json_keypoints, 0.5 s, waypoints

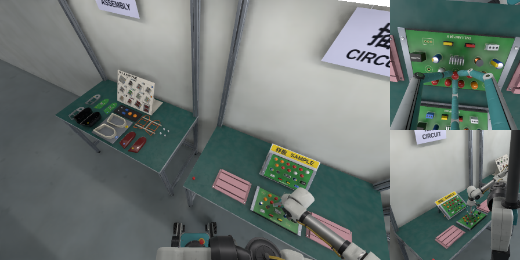R 274 -530 805, 9 -10 -99, 80 60 1, 13, tips 0 -13 198, 12 7 199, -11 7 199. Base. Camera 72 -11 1881, 59 1 -81, 0 -100 -1
{"arm": {"points": [263.6, -518.3, 923.6, 261.0, -539.9, 804.4, 287.6, -519.9, 804.9], "thumb": [0.0, -12.6, 198.0], "index": [11.5, 7.2, 198.7], "middle": [-11.1, 6.8, 198.7]}, "base": [0.0, 0.0, 0.000]}

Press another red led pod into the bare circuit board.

{"arm": {"points": [263.4, -518.0, 914.8, 257.9, -541.8, 795.6, 290.4, -517.5, 796.1], "thumb": [0.5, 8.1, 190.5], "index": [-19.3, -10.7, 182.9], "middle": [16.3, -12.1, 184.2]}, "base": [0.1, 0.1, 0.000]}
